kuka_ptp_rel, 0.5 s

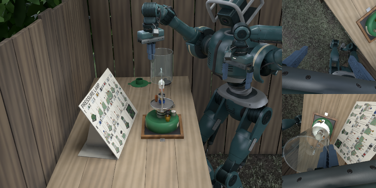R joints 129 5 -109 50 -51 104 -39, 516 -48 395, 1 -1 -100, 99 -13 1, 3. L joints -8 126 37 119 -46 92 -135, 314 273 332, 0 0 -100, 0 -100 0, 110. Torso joints 351. Base. Camera 1272 1047 881, -48 -75 -45, -83 55 -4

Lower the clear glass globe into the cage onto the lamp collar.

R: PTP_REL {A1 -4.01, A2 5.23, A3 -4.36, A4 16.09, A5 -1.55, A6 -13.34, A7 5.67}
R: GRIP(0.0)
L: PTP_REL {A1 0.05, A2 0.03, A3 0.04, A4 -0.06, A5 0.06, A6 0.07, A7 -0.01}
